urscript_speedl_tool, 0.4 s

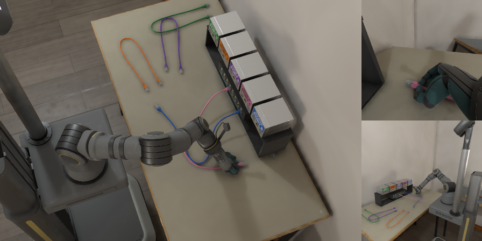R 235 1549 600, 66 75 10, 15 0 -99, 0, tips 15 30 91, 16 45 92, 6 36 58. Base. Camera 2351, 2 89 45, 100 -2 0

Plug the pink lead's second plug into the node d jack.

speedl(in_tool([0.018, 0.000, -0.021, 0.00, 0.00, 0.00]), a=5)
rq_move(254)
set_thumb([0.000, -0.004, 0.004])
set_index([-0.001, 0.003, 0.004])
set_middle([0.000, 0.000, -0.008])
set_base([0.000, 0.000, 0.000])
